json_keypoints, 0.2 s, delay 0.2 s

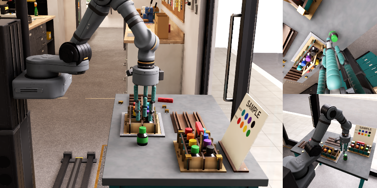R 493 -196 108, -1 1 -100, -10 -100 -1, 39. Base. Camera 442 -1533 620, 3 95 -30, 100 -2 2
{"arm": {"points": [494.3, -197.4, 228.2, 496.1, -166.1, 108.6, 490.4, -225.0, 107.8]}, "base": [0.0, 0.0, 0.000]}

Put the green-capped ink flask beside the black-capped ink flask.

{"arm": {"points": [487.5, -221.4, 216.6, 491.9, -191.8, 96.7, 481.8, -250.1, 96.5]}, "base": [0.0, 0.1, 0.000]}
